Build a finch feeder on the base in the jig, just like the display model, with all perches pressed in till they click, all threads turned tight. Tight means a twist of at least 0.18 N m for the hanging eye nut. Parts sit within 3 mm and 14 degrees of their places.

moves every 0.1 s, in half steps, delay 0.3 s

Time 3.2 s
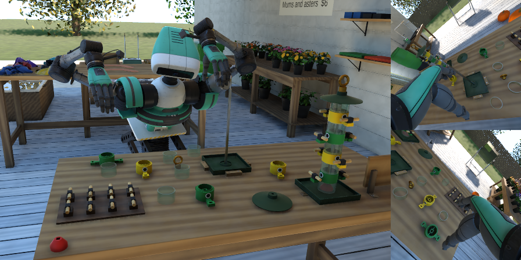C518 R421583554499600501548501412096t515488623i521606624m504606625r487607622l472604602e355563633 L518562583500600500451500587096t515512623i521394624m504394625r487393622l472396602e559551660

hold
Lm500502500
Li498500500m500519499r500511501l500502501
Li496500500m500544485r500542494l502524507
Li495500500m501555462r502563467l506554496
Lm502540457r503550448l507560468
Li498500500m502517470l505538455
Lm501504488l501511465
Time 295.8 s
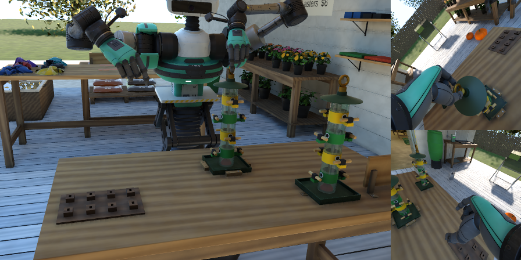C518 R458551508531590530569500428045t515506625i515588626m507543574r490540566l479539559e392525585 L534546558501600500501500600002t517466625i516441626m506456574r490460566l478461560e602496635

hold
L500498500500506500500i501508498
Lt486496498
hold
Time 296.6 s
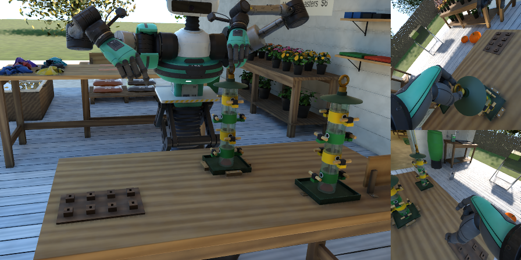C518 R458551508531590530569500428045t515506625i515588626m507543574r490540566l479539559e392525585 L534546558500600500511500599002t516465625i515441626m506456574r490460566l478461560e604498635

L499500503500462500500t484511497i500492498e474470496
L501498502498470501500t485517498i500487499
L501496502500488500500t490517499i500488500
L503488501t498512499i500492501
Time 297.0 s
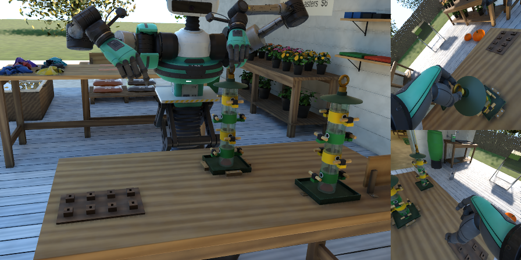C518 R458551508531590530569500428045t515506625i515588626m507543574r490540566l479539559e392525585 L533546558500600500496500600006t510468623i516437624m506456574r490460566l478461560e602495635

L502478499t510502502
L500466500500500500500t513497502i499499501
L498458501t511501502i499495501
L498448501t505507501i499490501
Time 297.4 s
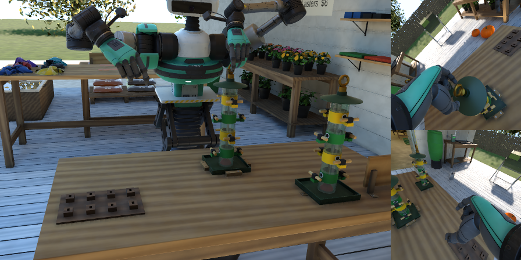C518 R458551508531590530569500428045t515506625i515588626m507543574r490540566l479539559e392525585 L534544558500600500491500600029t504485622i516425624m506456574r490460566l478461560e600493635

L500442500
L503444501e491484509
L506454504
L526478510500500504500
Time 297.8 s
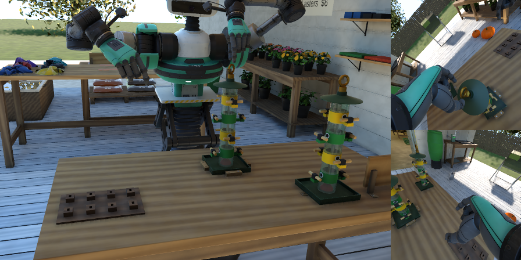C518 R458551508531590530569500428045t515506625i515588626m507543574r490540566l479539559e392525585 L533535558500600500491500600035t514488624i515418626m506456574r490460566l478461560e600492636

L552504519499500507500
L585522534499500513500
L608528551499500518500e582576591
L613526562498500521500
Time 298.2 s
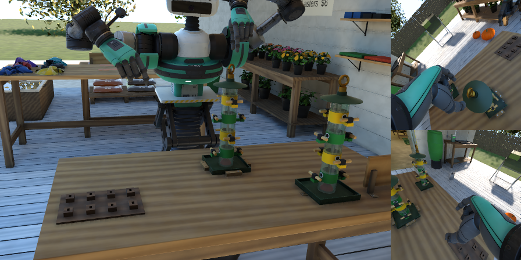C518 R458551508531590530569500428045t515506625i515588626m507543574r490540566l479539559e392525585 L538529560497600500491500600039t515490624i514415626m506456574r490460566l478461560e603493640

L601522565497500519500
L576518554499500513500
L550512539501500508500
L523506518
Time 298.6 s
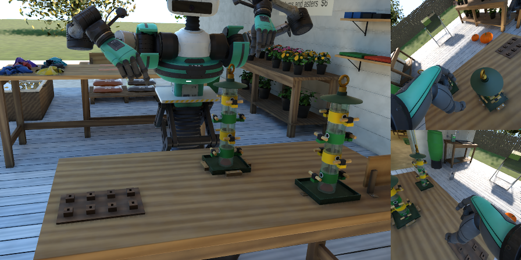C518 R458551508531590530569500428045t515506625i515588626m507543574r490540566l479539559e392525585 L560534572484599498491501600039t515490624i514415626m506456574r490460566l478461560e618511660

L507502506
hold
L500498500500500500500
hold
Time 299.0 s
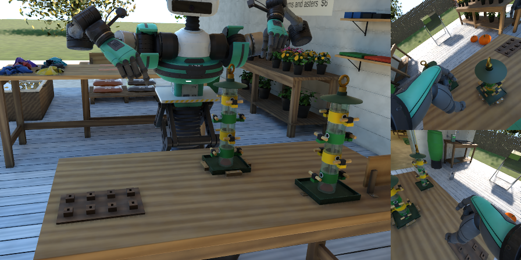C518 R458551508531590530569500428045t515506625i515588626m507543574r490540566l479539559e392525585 L566536577480598498491500600040t515490624i514415626m506456574r490460566l478461560e621519667

hold
hold
hold
hold
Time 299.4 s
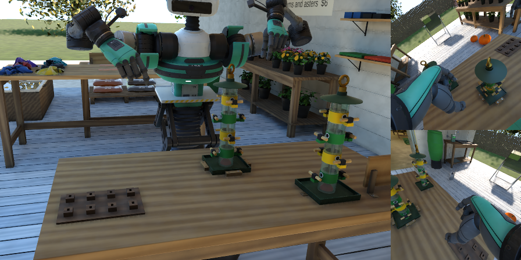C518 R458551508531590530569500428045t515506625i515588626m507543574r490540566l479539559e392525585 L566536577480598498491500600040t515490624i514415626m506456574r490460566l478461560e621519667

hold
hold
hold
hold
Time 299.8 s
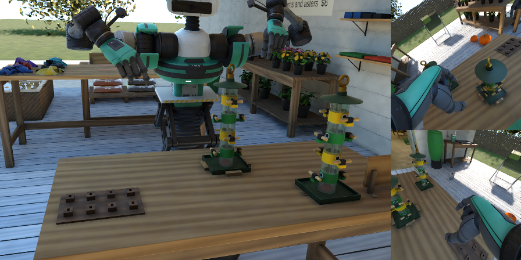C518 R458551508531590530569500428045t515506625i515588626m507543574r490540566l479539559e392525585 L566536577480598498491500600040t515490624i514415626m506456574r490460566l478461560e621519667

hold
hold
hold
hold
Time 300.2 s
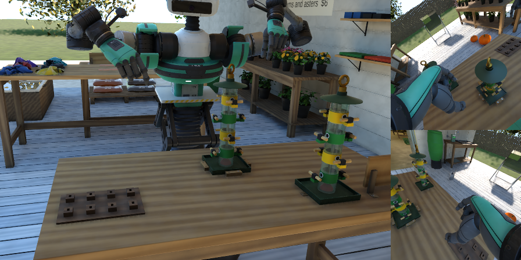C518 R458551508531590530569500428045t515506625i515588626m507543574r490540566l479539559e392525585 L566536577480598498491500600040t515490624i514415626m506456574r490460566l478461560e621519667

done
